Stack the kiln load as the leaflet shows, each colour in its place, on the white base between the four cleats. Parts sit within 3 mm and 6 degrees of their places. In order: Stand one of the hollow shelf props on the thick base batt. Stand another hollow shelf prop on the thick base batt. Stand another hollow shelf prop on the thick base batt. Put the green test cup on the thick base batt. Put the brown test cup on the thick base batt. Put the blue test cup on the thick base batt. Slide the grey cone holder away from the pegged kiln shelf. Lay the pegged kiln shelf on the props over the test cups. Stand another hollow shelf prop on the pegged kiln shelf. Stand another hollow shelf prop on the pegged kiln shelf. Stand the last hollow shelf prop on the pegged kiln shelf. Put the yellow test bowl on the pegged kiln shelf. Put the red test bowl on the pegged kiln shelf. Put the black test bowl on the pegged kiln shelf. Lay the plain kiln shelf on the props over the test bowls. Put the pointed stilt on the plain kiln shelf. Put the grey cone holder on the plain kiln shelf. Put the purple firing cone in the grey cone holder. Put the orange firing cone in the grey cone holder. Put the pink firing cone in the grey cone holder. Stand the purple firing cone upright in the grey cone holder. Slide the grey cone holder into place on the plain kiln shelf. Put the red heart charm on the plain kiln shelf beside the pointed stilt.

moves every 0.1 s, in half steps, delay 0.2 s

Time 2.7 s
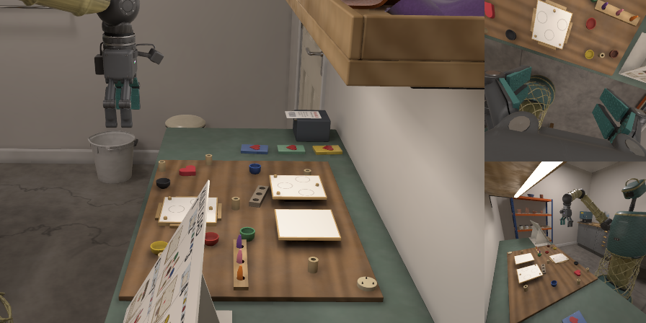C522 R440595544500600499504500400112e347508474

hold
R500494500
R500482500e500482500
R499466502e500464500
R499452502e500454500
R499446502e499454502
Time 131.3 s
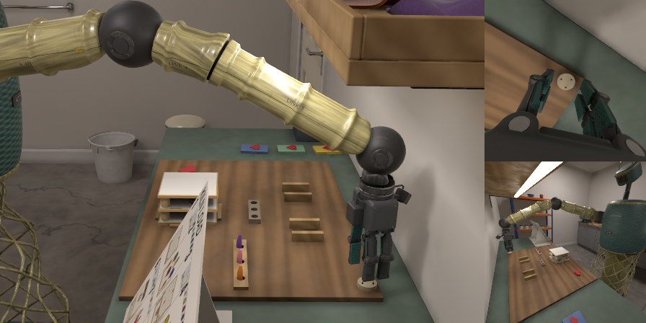C522 R563651495500600500525500403050e453546513

R500500502
hold
hold
hold
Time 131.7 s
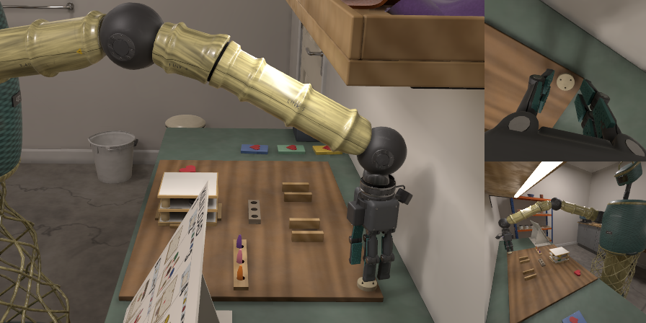C522 R564651496500600500524500403050e453547513

hold
R500500502
hold
R500498502
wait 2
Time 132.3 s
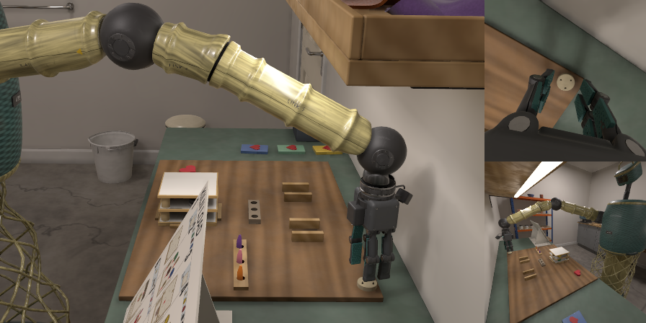C522 R564651496500600500524500403050e453547514

hold
R500512500498494500500
R500526500498488500500
R500534500500488500500
R500532498500494500500
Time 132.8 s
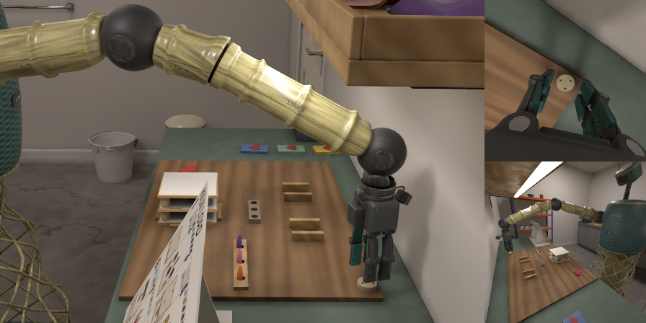C522 R564653496500600500528500404050e454549514

R498520500
R499508502
R499502502
R498500500500498500482
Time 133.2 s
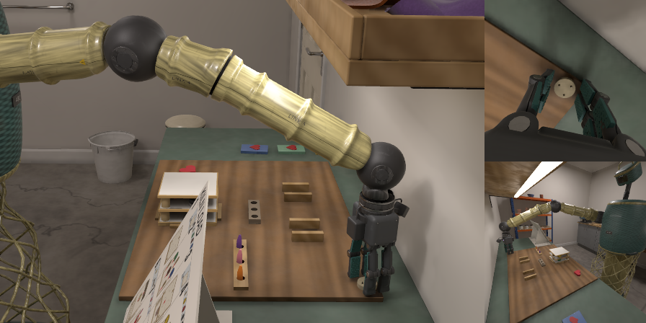C522 R564658495500600500531500405050e454553514

hold
hold
hold
hold
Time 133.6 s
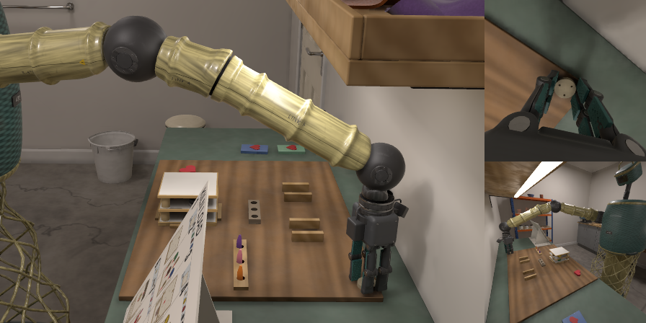C522 R564658495500600500532500405035e454553514

R500500502500500500495
hold
hold
R486482509500506500500
R470468521500514500500
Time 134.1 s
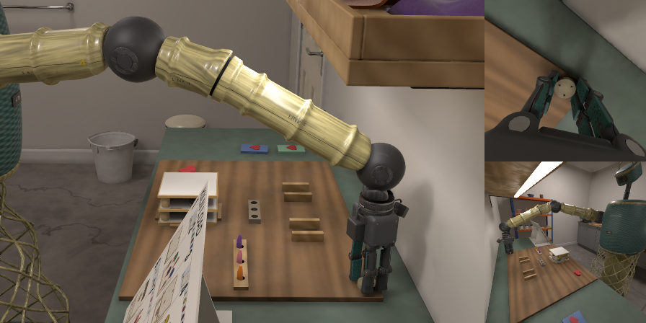C522 R564658495500600500532500405035e454553514

R448458541500522500500
R427462556500530500500
R416468563500536502500
R412472564500540502500
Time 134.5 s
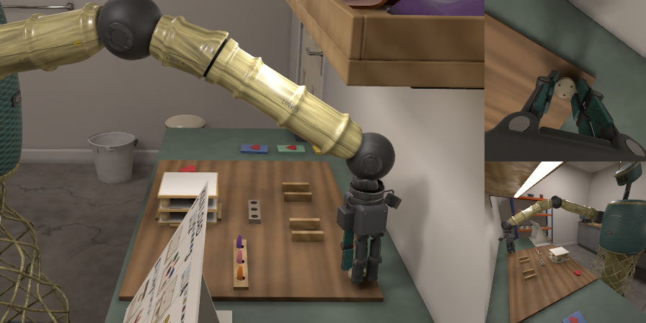C522 R556653501501600500520500402035e450533516

R412474564500540502500
R413474566500538502500
R413474566500538502500
R413476566500538502500
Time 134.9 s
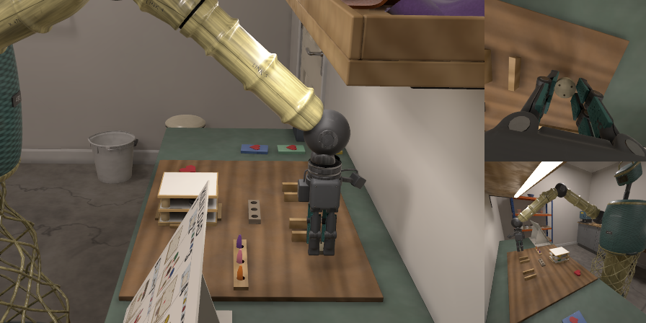C522 R539648513501600500495500400035e444516522

R413476566500538502500
R413476566500538502500
R413474568500538502500
R413474566500538502500
